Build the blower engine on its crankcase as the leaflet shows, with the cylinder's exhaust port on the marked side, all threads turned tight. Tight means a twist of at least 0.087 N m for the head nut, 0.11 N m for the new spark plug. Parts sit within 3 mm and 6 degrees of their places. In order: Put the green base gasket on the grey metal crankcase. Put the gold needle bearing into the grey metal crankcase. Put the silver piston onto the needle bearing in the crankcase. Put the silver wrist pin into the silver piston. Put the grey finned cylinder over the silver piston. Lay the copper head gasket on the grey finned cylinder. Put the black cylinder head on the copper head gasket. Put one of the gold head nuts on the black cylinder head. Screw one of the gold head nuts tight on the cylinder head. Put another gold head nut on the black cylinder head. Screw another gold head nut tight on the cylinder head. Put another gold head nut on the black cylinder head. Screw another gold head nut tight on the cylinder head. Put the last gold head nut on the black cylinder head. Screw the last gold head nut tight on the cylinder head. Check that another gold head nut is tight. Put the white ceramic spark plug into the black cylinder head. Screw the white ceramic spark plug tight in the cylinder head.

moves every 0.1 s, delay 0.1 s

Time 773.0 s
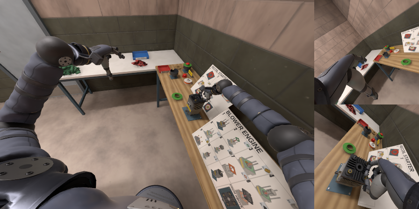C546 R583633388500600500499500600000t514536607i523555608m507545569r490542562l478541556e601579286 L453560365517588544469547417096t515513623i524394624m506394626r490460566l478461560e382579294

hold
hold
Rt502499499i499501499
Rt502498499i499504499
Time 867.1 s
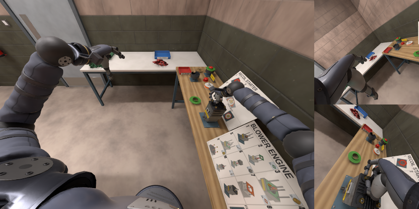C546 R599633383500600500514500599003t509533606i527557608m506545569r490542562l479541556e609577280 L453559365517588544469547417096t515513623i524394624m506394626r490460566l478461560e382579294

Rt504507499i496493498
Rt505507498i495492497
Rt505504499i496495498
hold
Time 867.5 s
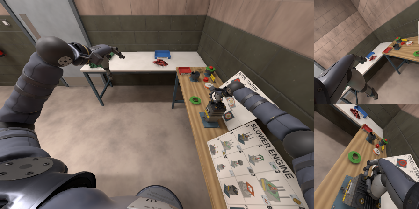C546 R599633383500600500514500599000t510538606i525553608m506545569r490542562l479541556e609577280 L453560365517588544469547417096t515513623i524394624m506394626r490460566l478461560e382579293

Rt506503498
Rt506504498i497495497
Rt506504497i497495496
Rt506504497i497495496
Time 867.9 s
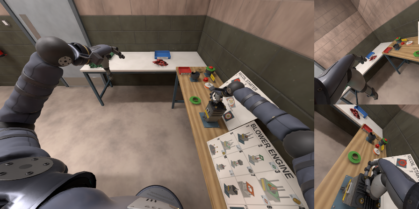C546 R599633383500600500514500599000t513536607i523554609m506545569r490542562l479541556e609577280 L453559365517588544469547417096t515513623i524394624m506394626r490460566l478461560e382579293

Ri497495496
Rt505505497i498495497
hold
Rt502499500i500502500
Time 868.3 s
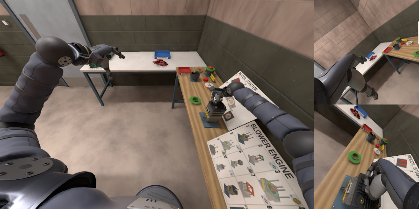C546 R599633383500600500514500599000t517535606i519555608m506545569r490542562l479541556e609577280 L453560365517588544469547417096t515513623i524394624m506394626r490460566l478461560e382579293

Rt501498500i499505500
Rt500498500
Rt497499500i503503500
Rt493500500i507500500
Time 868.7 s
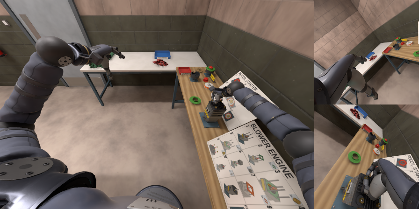C546 R599633383500600500514500599005t518533606i518559609m506545569r490542562l479541556e609577280 L453559365517588544469547417096t515513623i524394624m506394626r490460566l478461560e382579294

Rt490501500i509497499
Rt492502500i506496499
Rt497504500i501495499
Rt503506499i497493499
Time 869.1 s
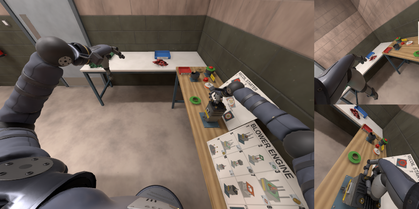C546 R599633383500600500514500599002t508534606i527557608m506545569r490542562l479541556e609577280 L453559365517588544469547417096t515513623i524394624m506394626r490460566l478461560e382579294

Rt506508498i496492498
Rt506505499i496494498
hold
Rt505504498
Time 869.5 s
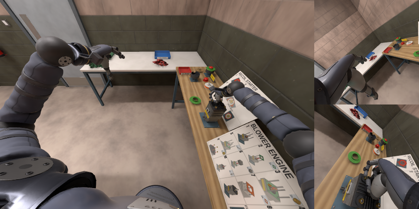C546 R599633383500600500514500599000t511537607i525554609m506545569r490542562l479541556e609577280 L453560365517588544469547417096t515513623i524394624m506394626r490460566l478461560e382579293

Rt506504497i497495496
Ri497495496
Rt506504497i496495496
Rt506505497
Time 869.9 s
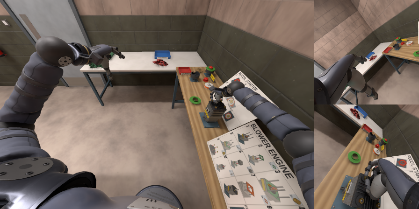C546 R599633383500600500514500599000t514536607i523555609m506545569r490542562l479541556e609577280 L453560365517588544469547417096t515513623i524394624m506394626r490460566l478461560e382579293

hold
Rt504505497
Rt502499500i500501500
Rt502498500i499504500
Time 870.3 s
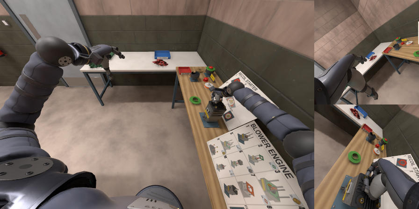C546 R599633383500600500514500599000t517535606i519555609m506545569r490542562l479541556e609577280 L453559365517588544469547417096t515513623i524394624m506394626r490460566l478461560e382579293

Rt501497500i499505500
Rt498498499i501503499
Rt494500500i505501500
Rt491502500i508498500
